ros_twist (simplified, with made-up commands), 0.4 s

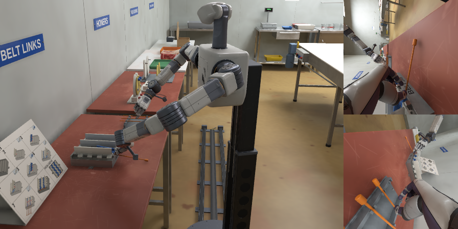R 417 -450 66, 53 -17 -83, 31 95 0, 7, tips 15 31 124, 15 63 125, 6 43 74, -10 40 66, -21 40 59. L 558 6 53, 47 -49 -73, 72 70 0, 5, tips 15 -33 124, 15 -61 125, 6 -43 74, -10 -40 66, -21 -39 59. Base. Camera 610 1558 848, -19 -91 -36, -98 20 0

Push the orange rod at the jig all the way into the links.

right_twist: {linear: {x: 0.000, y: 0.000, z: 0.000}, angular: {x: 0.00, y: 0.00, z: 0.00}}
right_gripper: {position: 0.008}
right_thumb: {thumb_x: 0.000, thumb_y: 0.000, thumb_z: 0.000}
right_index: {index_x: 0.000, index_y: 0.000, index_z: 0.000}
right_middle: {middle_x: 0.000, middle_y: 0.000, middle_z: 0.000}
right_ring: {ring_x: 0.000, ring_y: 0.000, ring_z: 0.000}
right_little: {little_x: 0.000, little_y: 0.000, little_z: 0.000}
left_twist: {linear: {x: -0.004, y: 0.003, z: 0.033}, angular: {x: 0.00, y: 0.00, z: 0.00}}
left_gripper: {position: 0.004}
left_thumb: {thumb_x: 0.000, thumb_y: 0.000, thumb_z: 0.000}
left_index: {index_x: 0.000, index_y: 0.000, index_z: 0.000}
left_middle: {middle_x: 0.000, middle_y: 0.000, middle_z: 0.000}
left_ring: {ring_x: 0.000, ring_y: 0.000, ring_z: 0.000}
left_little: {little_x: 0.000, little_y: 0.000, little_z: 0.000}
cmd_vel: {linear: {x: 0.000, y: 0.000}, angular: {z: 0.000}}
